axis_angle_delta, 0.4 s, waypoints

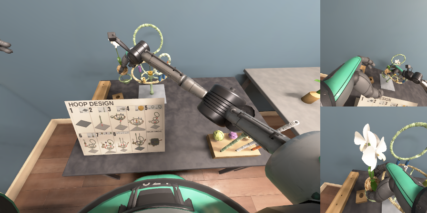R 647 159 278, 9 61 -79, 99 -14 0, 47, tips 15 16 124, 24 76 125, 6 80 125, -10 43 56, -22 42 51. L 408 383 484, 29 -80 -53, -94 -34 0, 76, tips 15 -1 124, 24 -92 125, 6 -93 125, -10 -40 66, -21 -39 60. Base. Head -4 49. Camera 106 -5 634, 61 -4 -79, -7 -100 0

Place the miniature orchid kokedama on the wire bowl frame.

right position: 0.2 0.0 -1.3; rotation: -0.24 -0.25 -0.94 0.3; gripper: 3.2; thumb: 0.2 2.0 -0.4; index: -0.1 -0.8 -0.2; middle: 0.0 -1.2 -0.3; ring: 0.0 0.0 0.0; little: 0.0 0.0 0.0
left position: 0.0 -0.1 0.0; rotation: -0.59 0.80 0.08 0.5; gripper: 7.5; index: 0.0 0.0 0.0; middle: 0.0 0.0 0.0; ring: 0.0 0.0 0.0; little: 0.0 0.0 -0.1
base: 0.0 0.1 0.0
head: 0.1 0.0
